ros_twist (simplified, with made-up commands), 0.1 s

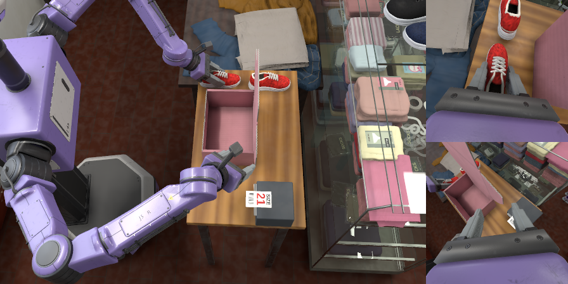R 622 -264 266, 49 53 -69, 73 -68 0, 62. L 611 190 32, 71 -7 -70, -9 -100 0, 42. Camera 559 -689 1196, 0 47 -88, 100 -9 -5

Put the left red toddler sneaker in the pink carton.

right_twist: {linear: {x: 0.000, y: 0.000, z: 0.000}, angular: {x: 0.00, y: 0.00, z: 0.00}}
right_gripper: {position: 0.062}
left_twist: {linear: {x: 0.004, y: -0.009, z: 0.179}, angular: {x: 0.04, y: -0.01, z: -0.26}}
left_gripper: {position: 0.032}
